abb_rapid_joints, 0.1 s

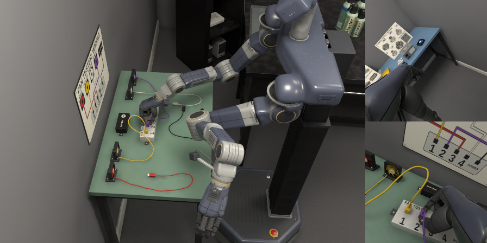R joints 6 37 -45 75 8 -63 48, 599 2 61, 6 24 -97, 100 -6 5, 2, tips 16 34 124, 16 58 126, 7 45 64, -10 43 56, -22 41 51. L joints 5 68 64 110 -55 -90 -31, 326 557 256, 0 -1 -100, -37 -93 1, 96, tips 15 12 123, 21 -106 124, 4 -106 125, -13 -107 122, -28 -104 102. Torso joints 655. Base. Camera 367 1136 1358, 4 -66 -75, -100 -7 0
T_ROB_R: MoveAbsJ [6.0,36.7,-44.7,74.6,7.6,-63.1,48.4], vmax, fine, tool0;
T_ROB_R: g_MoveTo 2.3;
T_ROB_R: Set_thumb [15.8,34.2,124.0];
T_ROB_R: Set_index [16.2,58.2,125.8];
T_ROB_R: Set_middle [6.6,44.8,63.6];
T_ROB_R: Set_ring [-10.3,42.8,56.3];
T_ROB_R: Set_little [-21.5,41.3,51.2];
T_ROB_L: MoveAbsJ [5.1,68.3,63.7,109.7,-54.6,-90.2,-31.4], vmax, fine, tool0;
T_ROB_L: g_MoveTo 96.0;
T_ROB_L: Set_thumb [15.1,12.0,123.1];
T_ROB_L: Set_index [21.1,-105.7,124.2];
T_ROB_L: Set_middle [4.0,-106.2,125.3];
T_ROB_L: Set_ring [-12.5,-106.9,121.5];
T_ROB_L: Set_little [-28.1,-104.4,102.2];
Set_torso [655.5];
Set_base [0.0,0.0,0.0];

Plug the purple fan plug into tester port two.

T_ROB_R: MoveAbsJ [6.5,36.4,-44.9,73.6,8.6,-61.7,46.4], vmax, fine, tool0;
T_ROB_R: g_MoveTo 0.0;
T_ROB_R: Set_thumb [19.8,72.2,105.0];
T_ROB_R: Set_index [23.7,20.6,103.8];
T_ROB_R: Set_middle [6.6,44.8,62.5];
T_ROB_R: Set_ring [-10.3,42.9,55.8];
T_ROB_R: Set_little [-21.5,42.3,51.2];
T_ROB_L: MoveAbsJ [5.0,68.3,63.6,109.6,-54.7,-90.1,-31.2], vmax, fine, tool0;
Set_base [-0.1,-0.1,0.0];
